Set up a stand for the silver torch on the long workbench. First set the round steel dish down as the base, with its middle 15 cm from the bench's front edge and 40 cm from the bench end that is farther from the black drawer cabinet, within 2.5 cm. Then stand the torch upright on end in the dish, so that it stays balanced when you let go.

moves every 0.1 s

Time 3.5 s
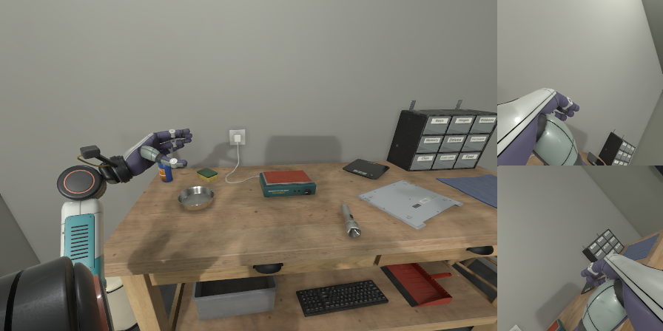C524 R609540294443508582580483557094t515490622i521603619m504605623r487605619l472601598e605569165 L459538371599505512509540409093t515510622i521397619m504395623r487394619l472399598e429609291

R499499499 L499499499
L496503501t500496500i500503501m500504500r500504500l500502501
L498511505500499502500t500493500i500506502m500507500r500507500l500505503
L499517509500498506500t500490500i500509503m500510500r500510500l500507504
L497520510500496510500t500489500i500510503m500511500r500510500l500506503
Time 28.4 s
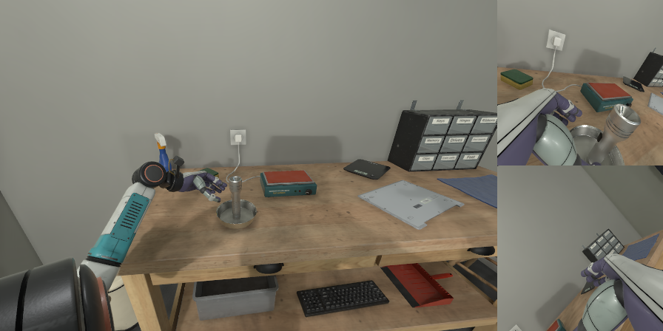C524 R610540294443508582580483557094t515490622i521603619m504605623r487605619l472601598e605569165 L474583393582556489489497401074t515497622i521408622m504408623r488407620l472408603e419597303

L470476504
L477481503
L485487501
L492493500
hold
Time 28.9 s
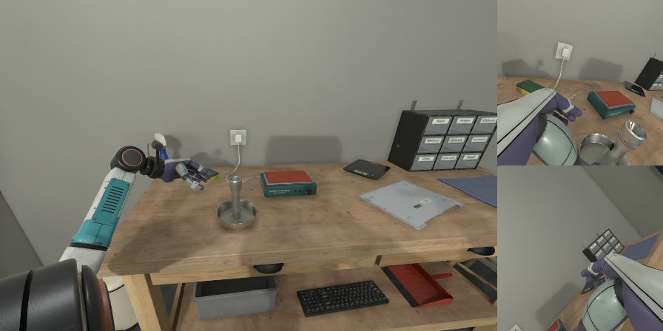C524 R610540294443508582581483557094t515490622i521603619m504605623r487605619l472601598e605569165 L463574395582556489489497401075t515497622i521408622m504408623r488407620l472408603e416592306

hold
hold
hold
hold
hold
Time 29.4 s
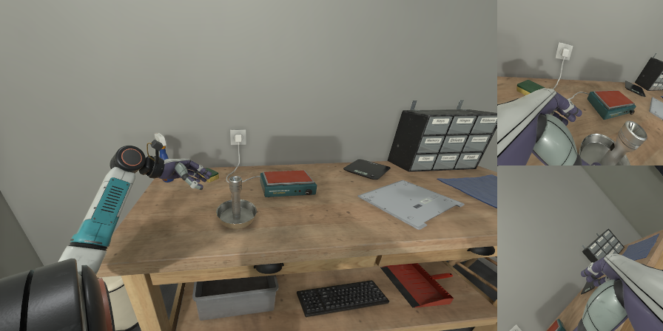C524 R610540294443508582581483557094t515490622i521603619m504605623r487605619l472601598e605569165 L463574395582556489489497401075t515497622i521408622m504408623r488407620l472408603e415592306

hold
hold
hold
hold
hold
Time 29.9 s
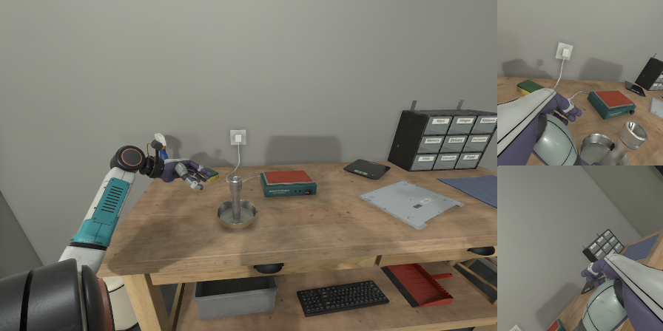C524 R610540294443508582581483557094t515490622i521603619m504605623r487605619l472601598e605569165 L463574395582556489489497401075t515497622i521408622m504408623r488407620l472408603e416592306

done
